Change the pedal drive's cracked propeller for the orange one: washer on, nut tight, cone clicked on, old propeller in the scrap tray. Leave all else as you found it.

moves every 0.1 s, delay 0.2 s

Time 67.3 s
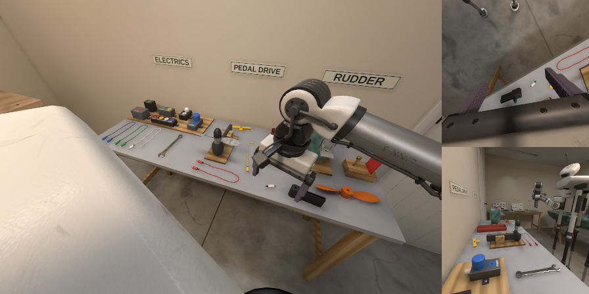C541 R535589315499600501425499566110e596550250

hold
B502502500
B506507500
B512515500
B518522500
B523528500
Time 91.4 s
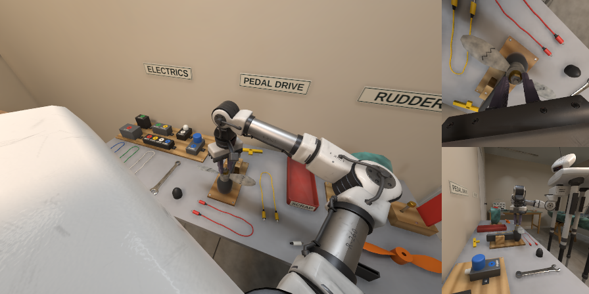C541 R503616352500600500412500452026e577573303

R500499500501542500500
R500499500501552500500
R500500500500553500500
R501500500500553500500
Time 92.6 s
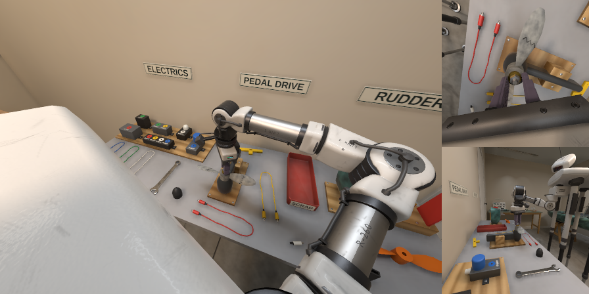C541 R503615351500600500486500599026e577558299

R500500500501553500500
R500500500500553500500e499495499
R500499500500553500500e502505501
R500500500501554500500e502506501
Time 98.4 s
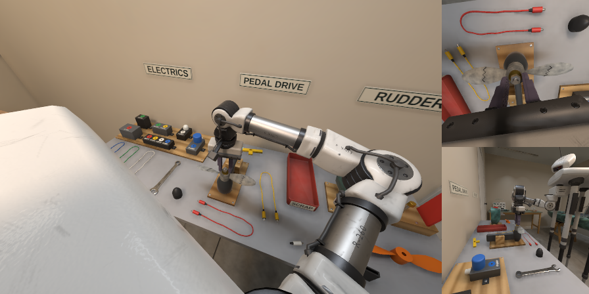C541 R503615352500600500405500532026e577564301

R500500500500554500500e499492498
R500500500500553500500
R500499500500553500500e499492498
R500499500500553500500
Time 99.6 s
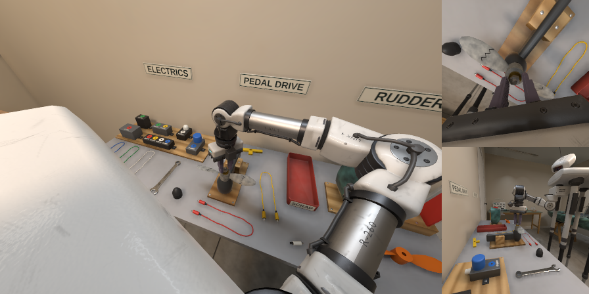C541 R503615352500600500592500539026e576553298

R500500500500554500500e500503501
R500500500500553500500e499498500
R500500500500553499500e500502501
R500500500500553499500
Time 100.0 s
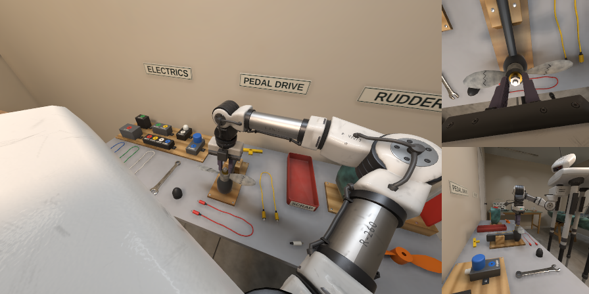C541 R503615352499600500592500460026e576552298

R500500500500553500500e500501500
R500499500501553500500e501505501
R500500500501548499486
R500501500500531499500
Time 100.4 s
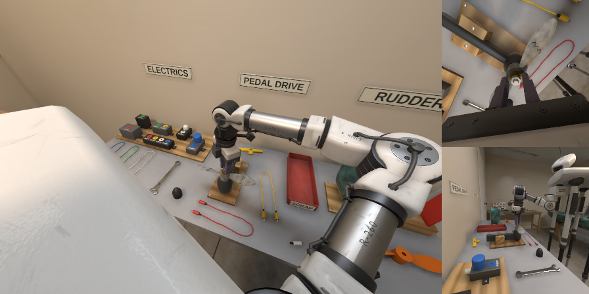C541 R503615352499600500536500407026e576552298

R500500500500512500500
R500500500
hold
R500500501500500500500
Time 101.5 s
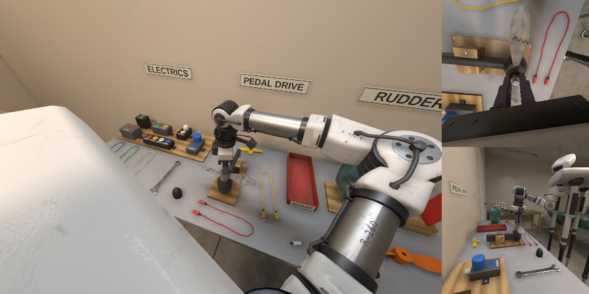C541 R503615351500600500498500400016e575550297

R500500501500446500500
R500500501500446500500
R500500500499447500500
R500500500499447500500
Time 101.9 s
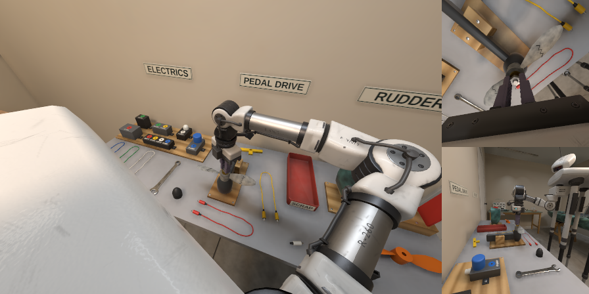C541 R503615351500600500565500424016e577557299

R500500500499447500500e501515504
R500500500499447500500
R500500500499446500500
R501500500500446501500
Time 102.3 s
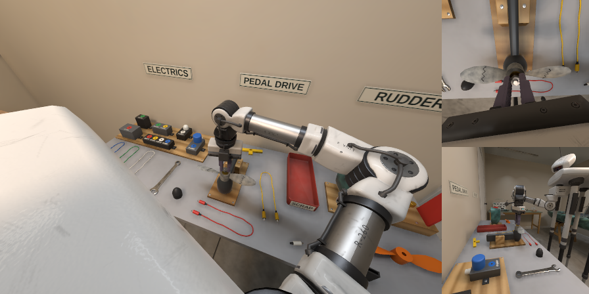C541 R503615352500600500600500494016e577563300

R501500500500447501500
R501500500499447500500
R501500500499447500500
R501500501500447500500
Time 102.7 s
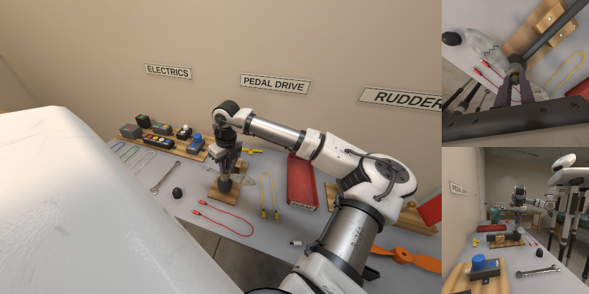C541 R503615352499600500573500568016e578567301

R501500501500447500500e501498499
R501500501500447500500
R502500501500447500500
R502500501500446500500
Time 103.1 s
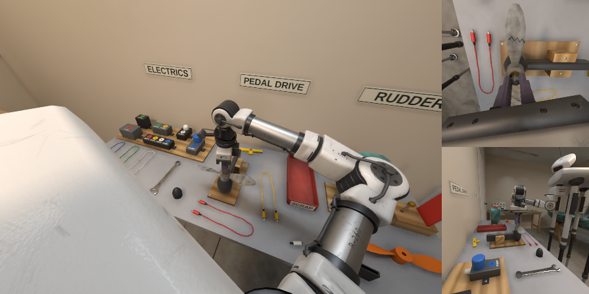C541 R502615351500600500502500600016e577570302

R501500501500446500500e500501500
R501500502500447500500e500490498
R501500502500447500500
R501500502500447500500
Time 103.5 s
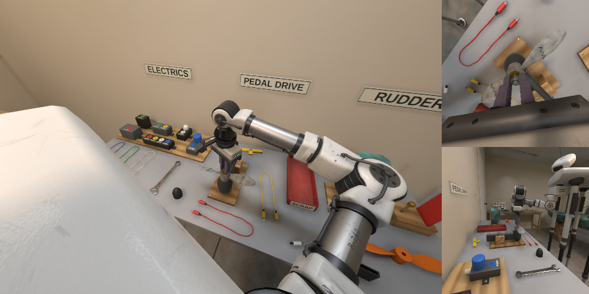C541 R502615351500600500429500570016e577571302

R501500502500447500500
R501500502500447500500e499495500
R501500502500450500510e500489498
R501500502500469500500
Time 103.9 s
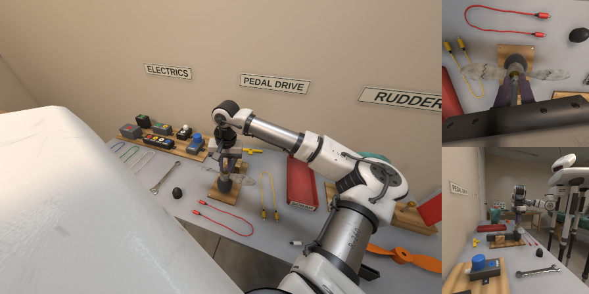C541 R503615351500600500400500498016e577571302

R500500502500489500500
hold
hold
hold
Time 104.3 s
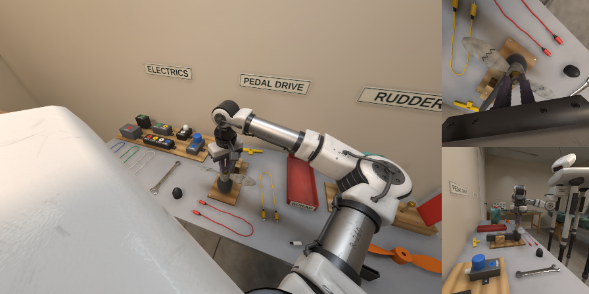C541 R503615351500600499412500452016e577569302

R500500500500504500500
R500500500500523500500
R500500500501543500500
R500500500501552500500
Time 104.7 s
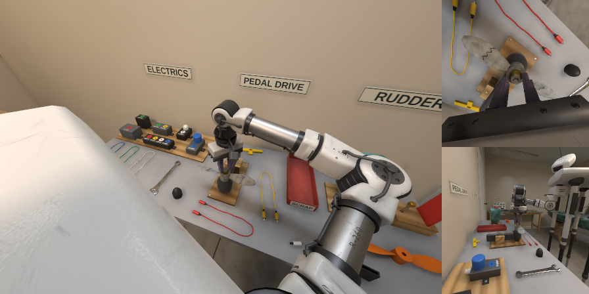C541 R503615352500600500411500454026e577569302

R500500500500553500500
R500500500500553500500
R500500500500553500500
R500500499500553500500
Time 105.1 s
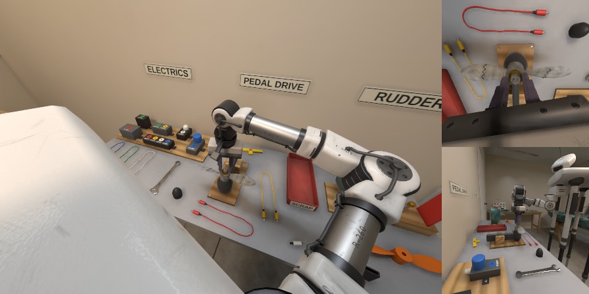C541 R503615352500600500403500523026e577564301

R500500500501554499500
R500500500500554499500
R500500500500553500500
R501500500501553500500
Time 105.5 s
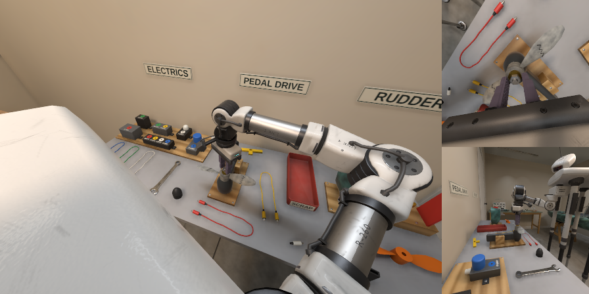C541 R503615352500600500449500586026e577559299

R500500500501553500500
R500500500501553500500e499497499
R500500500500554500500e500501500
R500500500500554500500
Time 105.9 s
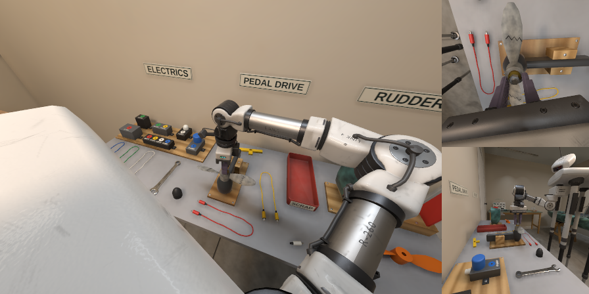C541 R503615352500600500526500596026e576552298

R500500500500553499500e500501501
R500499500501553499500
R500500500501553500500e500498499
R500500500500553500500e501505501
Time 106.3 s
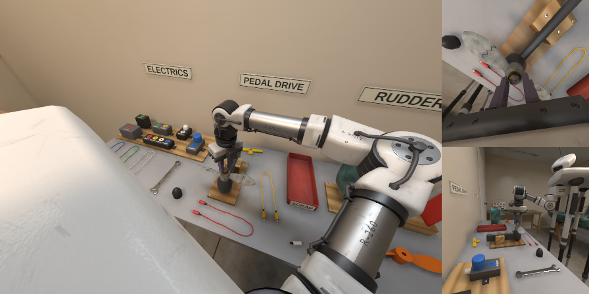C541 R503615352500600500588500548026e576552298

R500500500500553500500
R500500500500554500500e500500500
R500500500501554499500e501504501
R500500500500553499500
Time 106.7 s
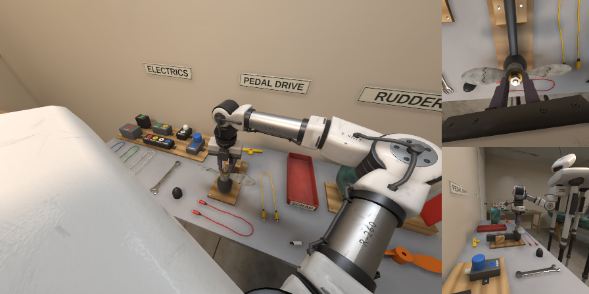C541 R503615352500600500595500470026e575551298

R500500500500553500500e500502501
R500500500501553500500e501503501
R500501500500548500486
R500500500500531500500
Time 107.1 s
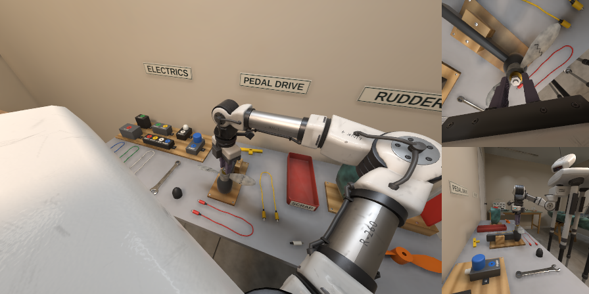C541 R503615352500600500544500410026e576552298

R500499500500512500500
hold
R500500500500500500500
hold
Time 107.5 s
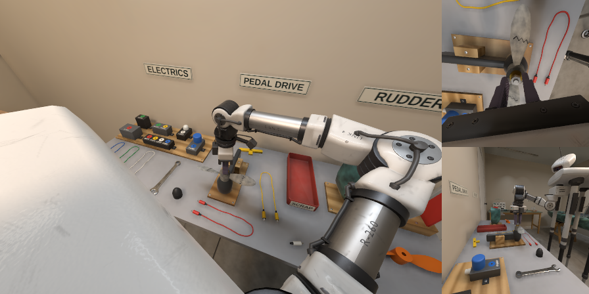C541 R503615352500600500498500400023e575550297

hold
R500500501500500500495
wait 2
R500500501500477500500
R500500501500453500500
R500500501500445500500
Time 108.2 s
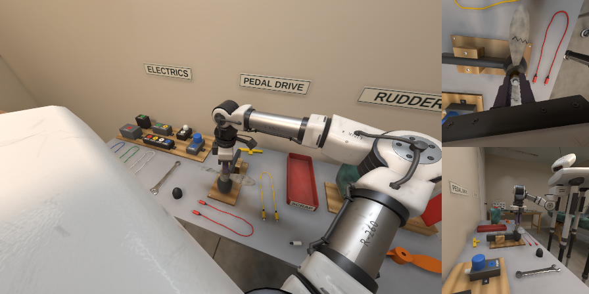C541 R503615351500600500497500400016e575550297

R500500501500445500500e504519504
R500500501500444500500
R500500500499444501500
R500500500499445501500
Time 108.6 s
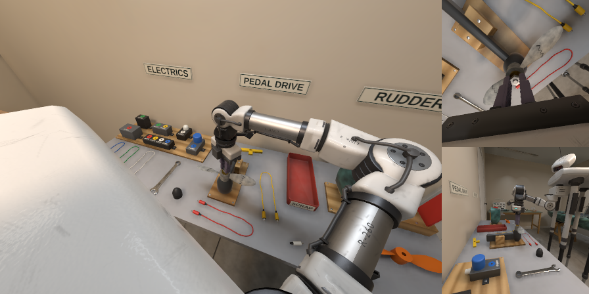C541 R503615351500600500574500433016e577558299

R500500500499445500500
R500500500500445500500
R501500500500445500500
R501500500499445500500e501514503
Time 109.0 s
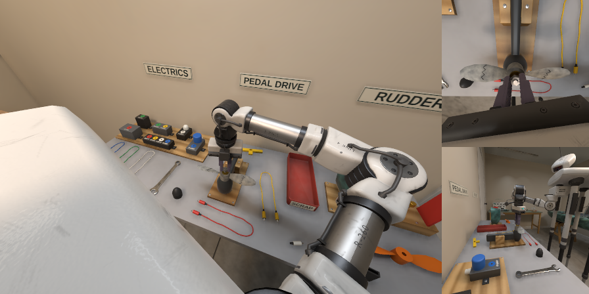C541 R503615351500600500600500499016e577562300

R501500500499445500500
R501500500499444500500
R501500501500444500500
R501500501500445500500e500501500
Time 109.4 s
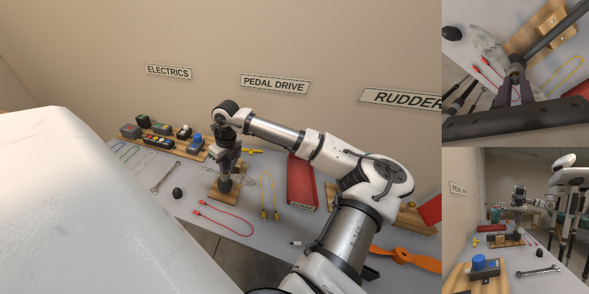C541 R503615351500600500568500573016e577568302

R501500501499445500500e501494498
R501500501499445500500
R501500501499445500500
R501500501499445500500e500504501
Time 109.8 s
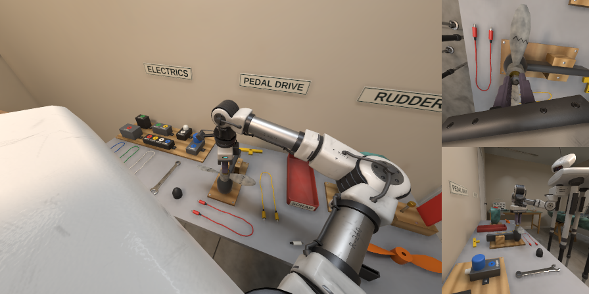C541 R502615351500600500491500600016e577569302

R501500501500445500500e500491498
R501500502500445500500
R501500502500448500500
R501499502500468500500
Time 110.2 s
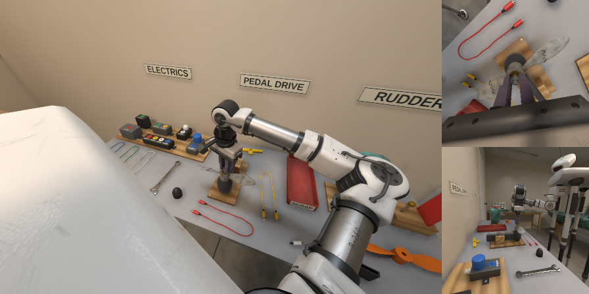C541 R502615351500600500420500560016e577569302

R501498501500489500500
hold
hold
hold
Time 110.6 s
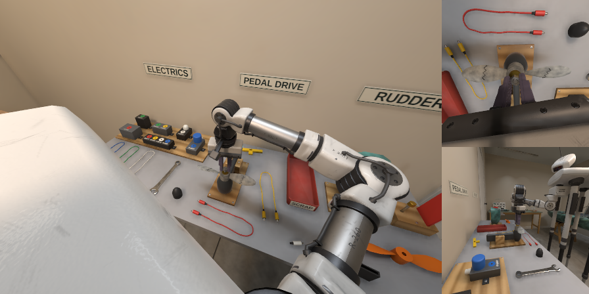C541 R503614351500600500401500515016e577570302

R500493502500503500500
R500487503500506500500
R496488508501508500500
R491493514501508500500
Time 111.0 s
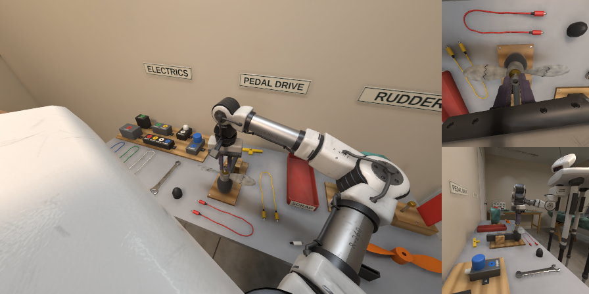C541 R503612351500600499401500517016e577569302

R485501523500507499500
R480509531500507499500
R477516535501507500500
R476522535501507501500
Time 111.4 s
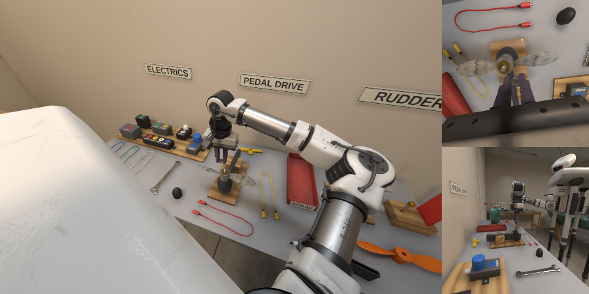C541 R498611359500600499404500528016e572567306

R477527534501507500500
R479531532501507500500
R481535528501507500500
R484539524501507500500
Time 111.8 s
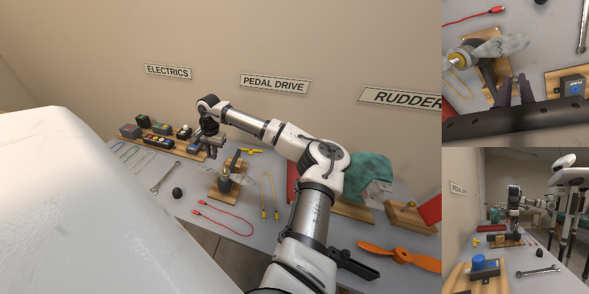C541 R488621374500600500407500538016e559570317

R488541519500507501500
R492541513500507501500
R495536508501507500500
R497530503501507500500
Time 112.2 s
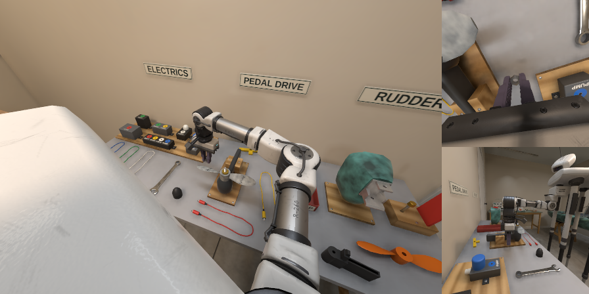C541 R481638384500600499412500547016e549578323

R499522501500507500500
R500515500500507500512
R500508500
hold
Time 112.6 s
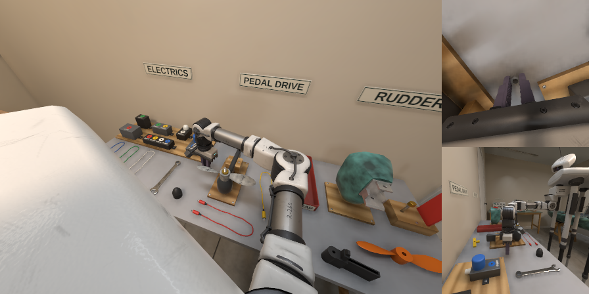C541 R480650385500600500418500557016e547584324

hold
hold
hold
R500500500
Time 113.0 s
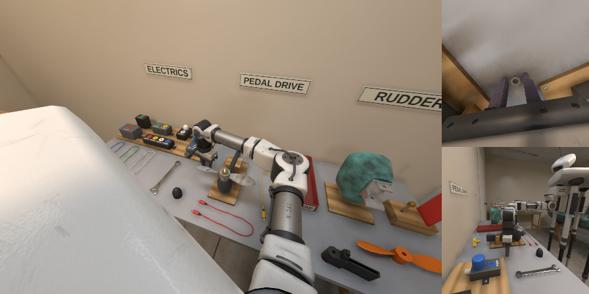C541 R480651385500600500419500558028e547585324

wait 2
R500494500
R500487500500500500510
R502476498500501500500
R504466495
R507459489500501500500
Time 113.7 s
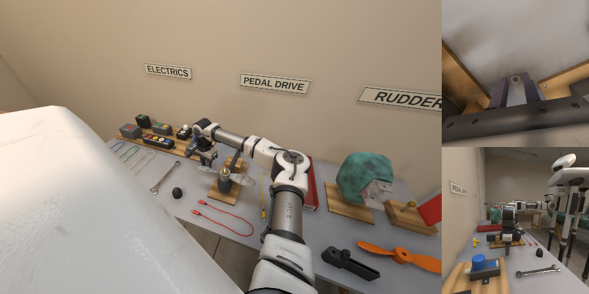C541 R480648385500600500419500558028e547584324

R510458484500501500500
R514459479500501500500
R516461475500501500500e524484485
R518464472
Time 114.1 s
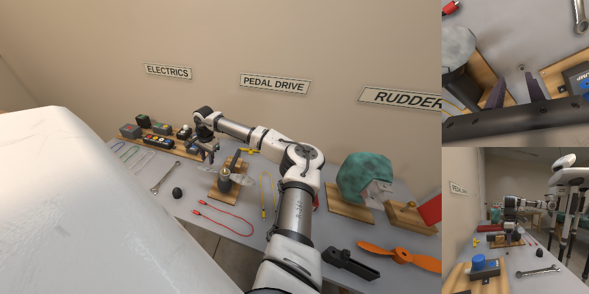C541 R483632381500600500420500559038e552575321

R520468470499501500500
R522471468499502500500
R522475467
R520482468
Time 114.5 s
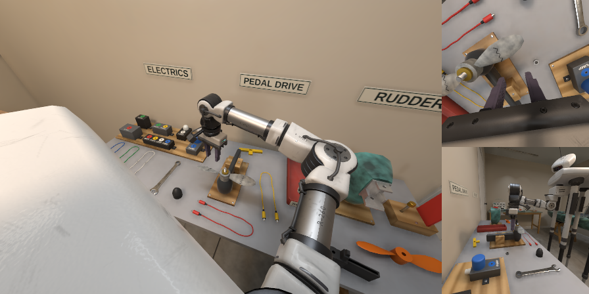C541 R491616369500600501420499561038e563568314

R518490472499501500500
R514502479
R509512486499501500500
R504519493
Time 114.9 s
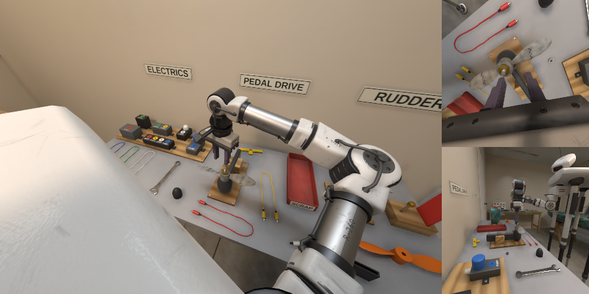C541 R500608355500600501422499562038e574564304

R501522498500501500500
R500517500500501500500
R500510500500501500481
R500505500
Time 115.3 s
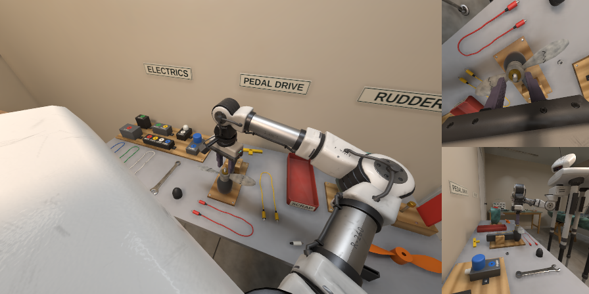C541 R503615352500600500422500563038e577568301

hold
hold
hold
hold
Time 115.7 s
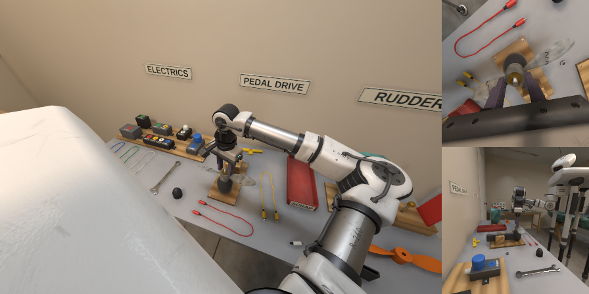C541 R503618352500600500423500564038e578569301

hold
hold
R500497500500501500495
R500492500500502500500
R500484500500503500500
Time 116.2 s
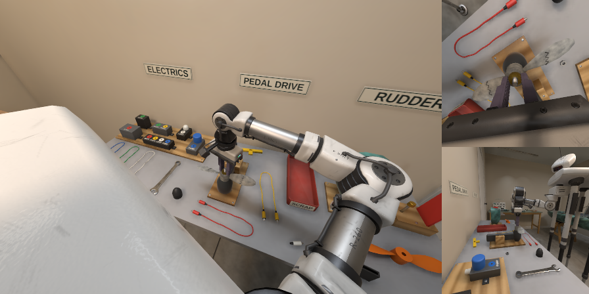C541 R503618352500600500423500564023e578569301

R499478501500503500500
R494476505500502500500
R487479511500502500500
R476487520500503500500
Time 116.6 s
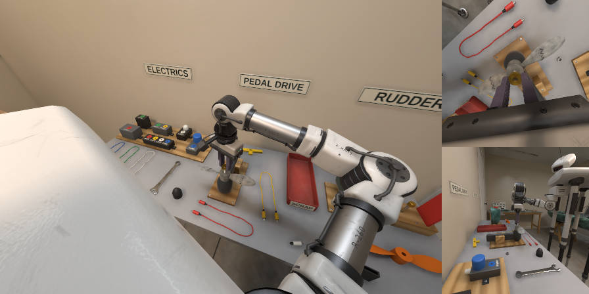C541 R502610352500600500426500567023e577566301

R467496528500503500500
R463506531500502499500
R463513531500502500500
R465519530501503500500
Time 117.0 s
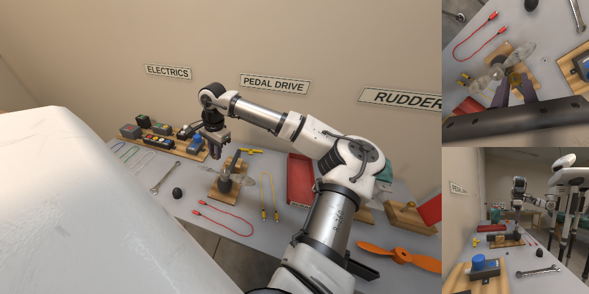C541 R491606361500600499428500570023e567562310

R467525529501503500500
R469531527501502500500
R471535525501502501500
R475539521501502501500
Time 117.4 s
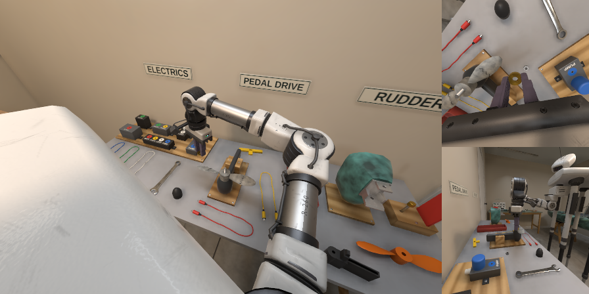C541 R476615374500600499431501572023e550565321

R480543518501502500500
R485546514501503500500
R489545509
R494539505500502500500
